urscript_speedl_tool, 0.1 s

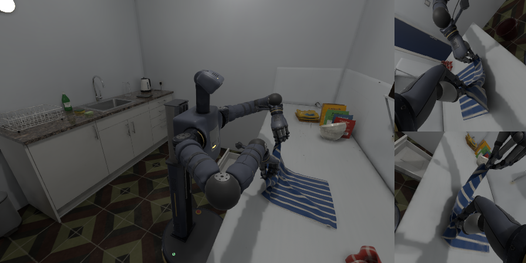R 320 544 698, 10 99 -5, 72 -3 69, 0, tips 13 40 124, 20 45 124, 5 51 126, -12 47 122, -28 49 109. L 419 430 831, 28 95 -13, 37 2 93, 0, tips 15 -42 124, 22 -53 126, 3 -46 125, -12 -47 122, -28 -49 109. Base. Camera 1525, -1 41 91, 100 1 0

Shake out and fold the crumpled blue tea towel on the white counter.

speedl(in_tool([-0.029, -0.033, -0.091, -0.06, -0.14, -0.18]), a=5) # right
rq_move(255) # right
set_thumb([0.000, 0.000, 0.000]) # right
set_index([0.000, 0.000, 0.000]) # right
set_middle([0.000, 0.000, 0.000]) # right
set_ring([0.000, 0.000, 0.000]) # right
set_little([0.000, 0.000, 0.000]) # right
speedl(in_tool([0.009, 0.009, -0.024, 0.01, 0.00, 0.04]), a=5) # left
rq_move(255) # left
set_thumb([0.000, 0.000, 0.000]) # left
set_index([0.000, 0.000, 0.000]) # left
set_middle([0.000, 0.000, 0.000]) # left
set_ring([0.000, 0.000, 0.000]) # left
set_little([0.000, 0.000, 0.000]) # left
set_base([0.000, 0.000, 0.00])
